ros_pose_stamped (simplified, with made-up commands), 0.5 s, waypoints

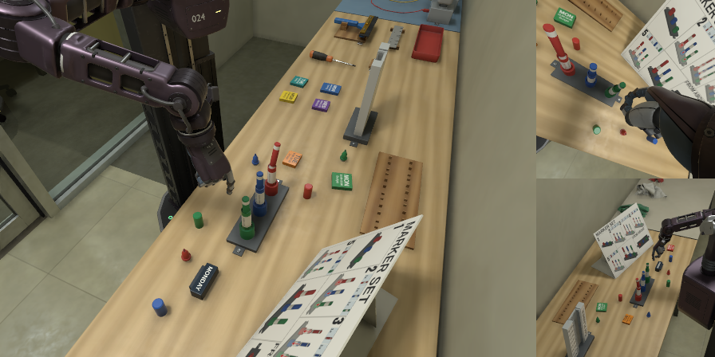R 448 -264 197, -45 -10 -89, 87 18 -46, 0, tips 28 66 80, 24 93 102, 5 34 54, -8 31 50, -18 31 46. Base. Camera 872 -503 695, -49 48 -73, 68 73 2
pose: {position: {x: 0.4478, y: -0.2644, z: 0.1967}, orientation: {x: -0.613, y: -0.754, z: 0.183, w: 0.147}}
gripper: {position: 0.0000}
thumb: {thumb_x: 0.0279, thumb_y: 0.0659, thumb_z: 0.0796}
index: {index_x: 0.0242, index_y: 0.0928, index_z: 0.1017}
middle: {middle_x: 0.0045, middle_y: 0.0336, middle_z: 0.0540}
ring: {ring_x: -0.0083, ring_y: 0.0313, ring_z: 0.0498}
little: {little_x: -0.0184, little_y: 0.0314, little_z: 0.0459}
base: {forward: 0.0000, left: 0.0000, turn_left: 0.000}

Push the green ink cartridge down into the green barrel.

pose: {position: {x: 0.4680, y: -0.2384, z: 0.1742}, orientation: {x: -0.613, y: -0.755, z: 0.183, w: 0.147}}
thumb: {thumb_x: 0.0276, thumb_y: 0.0659, thumb_z: 0.0798}
index: {index_x: 0.0242, index_y: 0.0926, index_z: 0.1018}
middle: {middle_x: 0.0045, middle_y: 0.0334, middle_z: 0.0547}
ring: {ring_x: -0.0083, ring_y: 0.0311, ring_z: 0.0497}
little: {little_x: -0.0187, little_y: 0.0309, little_z: 0.0464}
base: {forward: 0.0001, left: 0.0000, turn_left: 0.000}
